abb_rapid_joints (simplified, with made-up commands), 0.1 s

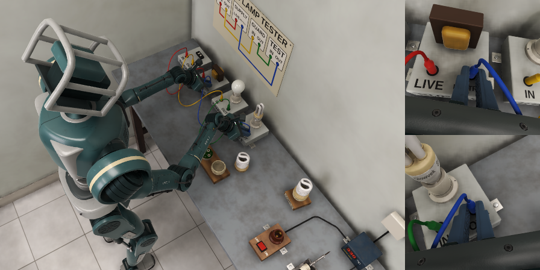R joints 37 -4 -38 57 -22 -62 61, 646 -80 61, 71 -22 -67, -29 -96 0, 11. L joints 23 5 -3 74 8 -49 -3, 642 237 62, 75 -5 -66, -7 -100 -1, 11. Torso joints 482. Base. Camera -36 -734 1459, 31 44 -84, 86 -51 4
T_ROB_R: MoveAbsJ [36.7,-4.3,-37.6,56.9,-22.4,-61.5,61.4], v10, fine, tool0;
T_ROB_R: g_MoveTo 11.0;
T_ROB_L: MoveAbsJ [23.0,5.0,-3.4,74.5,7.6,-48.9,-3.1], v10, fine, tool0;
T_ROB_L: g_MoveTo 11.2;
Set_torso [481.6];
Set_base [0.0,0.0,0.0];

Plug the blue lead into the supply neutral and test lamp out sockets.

T_ROB_R: MoveAbsJ [37.1,-4.7,-37.1,54.2,-20.7,-61.6,60.6], v200, fine, tool0;
T_ROB_R: g_MoveTo 0.0;
T_ROB_L: MoveAbsJ [23.5,4.9,-3.6,71.6,7.7,-49.7,-3.2], v200, fine, tool0;
T_ROB_L: g_MoveTo 0.0;
Set_torso [479.6];
Set_base [-0.1,-0.1,0.0];
